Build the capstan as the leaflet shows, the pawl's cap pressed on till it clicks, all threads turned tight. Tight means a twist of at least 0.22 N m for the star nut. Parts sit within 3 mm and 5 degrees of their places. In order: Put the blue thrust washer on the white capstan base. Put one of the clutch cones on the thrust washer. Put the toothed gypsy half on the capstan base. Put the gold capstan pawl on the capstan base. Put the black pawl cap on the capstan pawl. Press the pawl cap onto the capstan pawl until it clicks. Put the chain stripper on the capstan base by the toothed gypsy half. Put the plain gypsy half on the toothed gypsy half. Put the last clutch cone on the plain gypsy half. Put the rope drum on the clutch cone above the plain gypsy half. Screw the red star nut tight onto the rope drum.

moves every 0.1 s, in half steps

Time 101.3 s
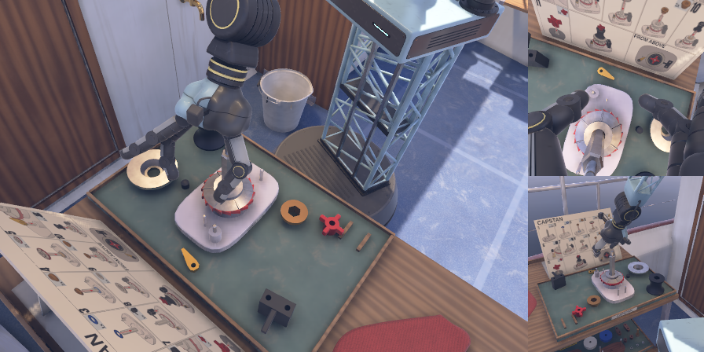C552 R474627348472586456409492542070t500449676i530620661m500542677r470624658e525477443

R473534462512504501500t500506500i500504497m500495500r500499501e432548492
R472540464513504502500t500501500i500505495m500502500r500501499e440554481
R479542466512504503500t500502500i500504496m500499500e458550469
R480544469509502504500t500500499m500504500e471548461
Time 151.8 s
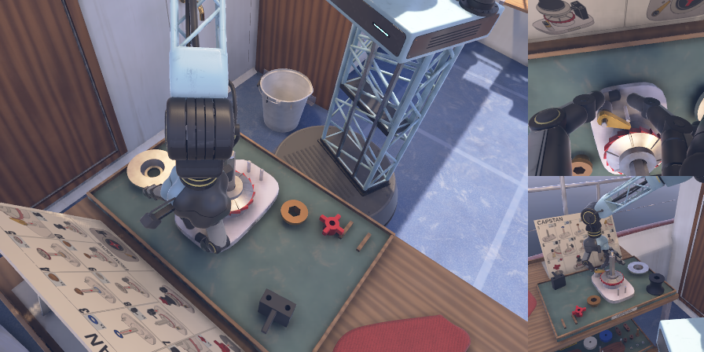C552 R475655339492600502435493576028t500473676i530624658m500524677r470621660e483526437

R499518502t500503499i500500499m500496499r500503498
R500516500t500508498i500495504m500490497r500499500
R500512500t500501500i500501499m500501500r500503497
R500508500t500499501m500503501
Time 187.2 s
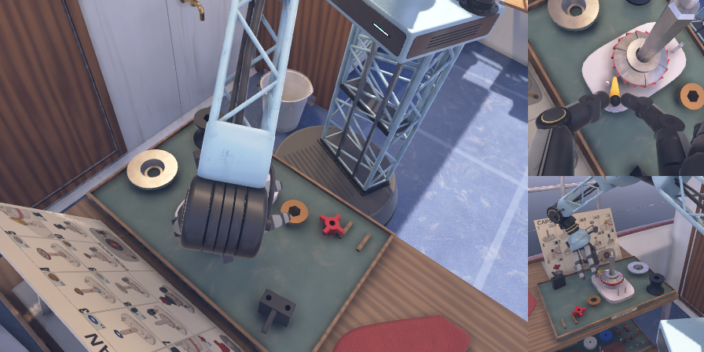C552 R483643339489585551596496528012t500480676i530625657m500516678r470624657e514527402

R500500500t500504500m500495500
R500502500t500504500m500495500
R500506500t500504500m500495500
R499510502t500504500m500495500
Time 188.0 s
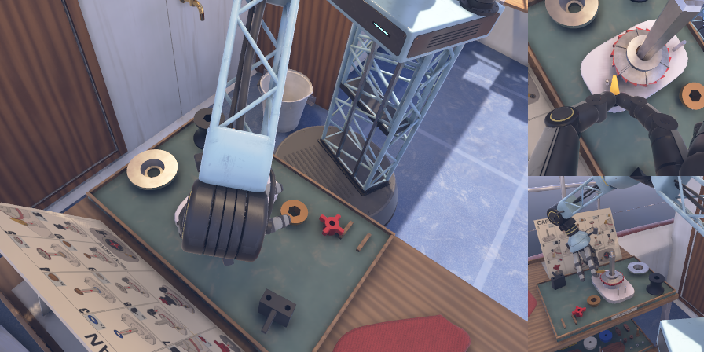C552 R483645339489585551596496528000t500489676i530625657m500510679r470624657e514529402

R499526502t500503498i500497503m500490496r500497503
R502528501i500495505r500496504
R500530500i500493506m500490497r500495505
Ri500496503r500494505
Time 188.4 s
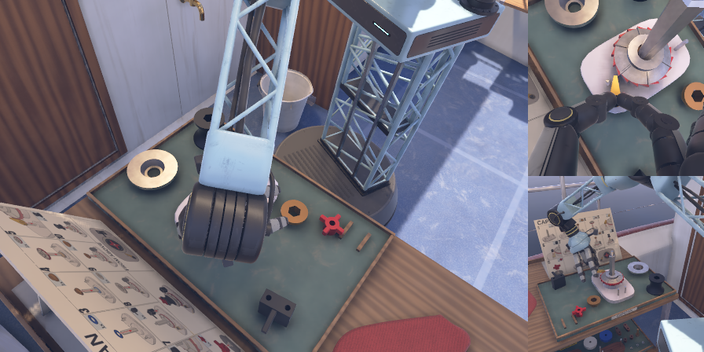C552 R483646339489585551596496528000t500489674i530621661m500510678r470621660e513530401

R499530502i500499501r500497502
R501528503i500498501r500500499
R501518503r500499501
R499506502i500499501
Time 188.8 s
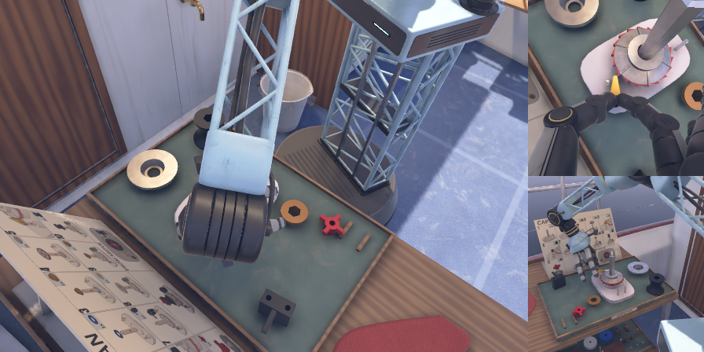C552 R483646339489585551596496528000t500489674i530617664m500510678r470618662e513530401

R499494502i500499501r500497502
R499484502r500499501
R499484502i500500499
Ri500499500m500490496r500499501
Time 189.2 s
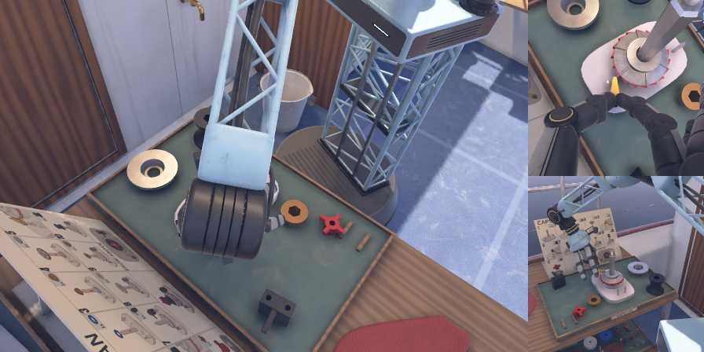C552 R483643339489585551596496528000t500489675i530616664m500508678r470617663e513528402

Rt500504499i500499501m500491496r500501499
Rt500505498i500497502m500490495
Rm500490495r500502499
R502498501t500501499i500501499m500496497r500502498
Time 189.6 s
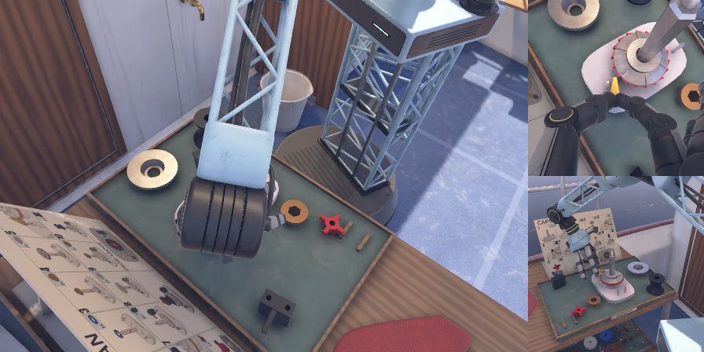C552 R483643339489586551596496528000t500489675i530613666m500507678r470618663e513528402

Rt500492500i500508494m500508499r500504496
R500498500t500486501i500510492m500515501r500505496
Ri500509493m500515501r500505496
Rr500504497
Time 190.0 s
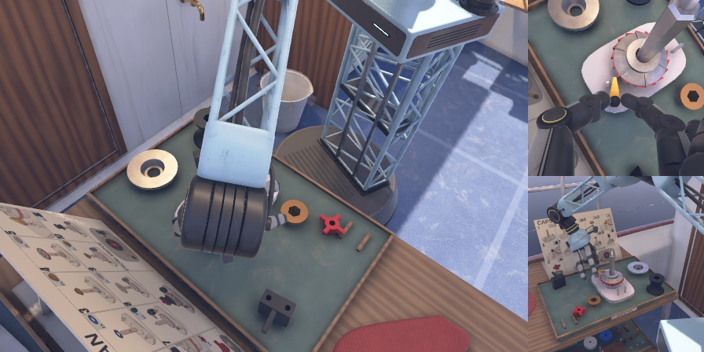C552 R483643339489586551596496528018t500478676i530623659m500519678r470619662e513527403

R500502500r500505496
R500504500r500504496
R500508500
R501512503r500503497
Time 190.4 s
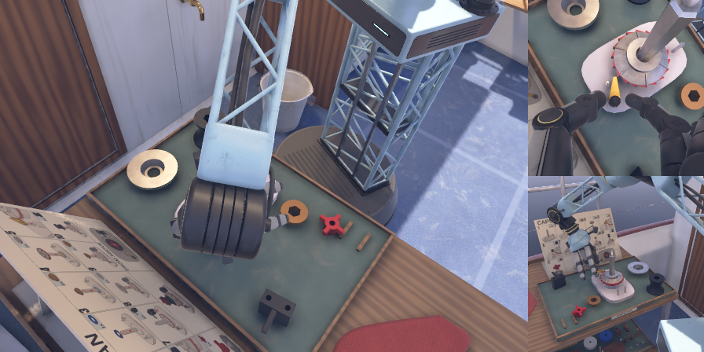C552 R483644339489585551596496528025t500475676i530625657m500524678r470621660e513528402

R501514503r500505496
R500516500
R500518500r500503497
R500516500
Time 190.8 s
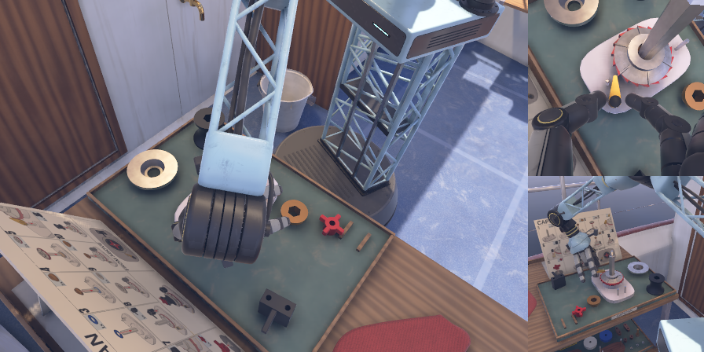C552 R483647339489585551596496528026t500475676i530625657m500524678r470625657e513530402

R500512500
R500506500
hold
hold
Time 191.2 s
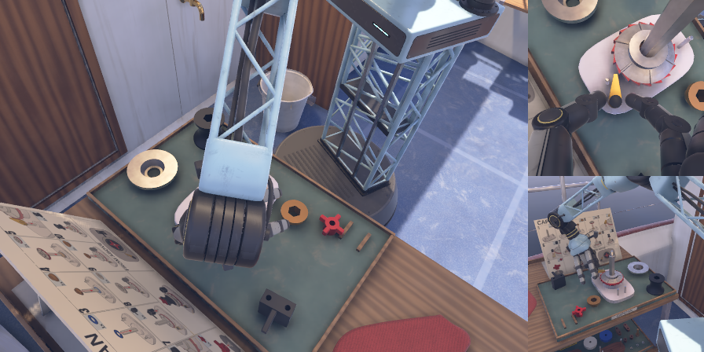C552 R483649339489585551596496528026t500475676i530625657m500524678r470625657e513531401

hold
Rt500504500m500497500
Rt500506500m500495500
Rm500495500
Rt500506500m500495500
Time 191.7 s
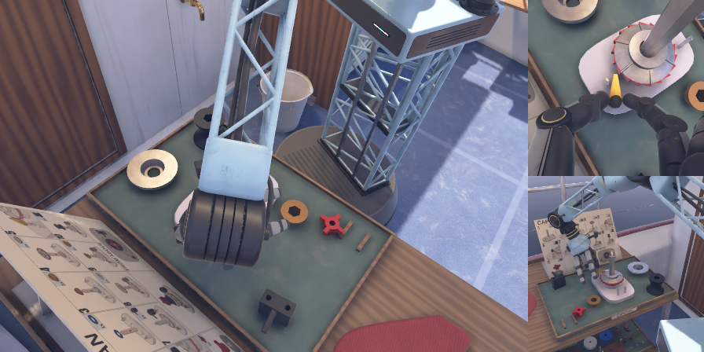C552 R483649339489585551596496528017t500479676i530625657m500519678r470625657e513531401

Rt500501500m500495500
Rm500495500
Rt500504498i500499501m500496498r500498501
Rt500506498i500495504m500495498r500493506
Ri500493506r500493506
Rt500506498i500493506m500494498r500493506
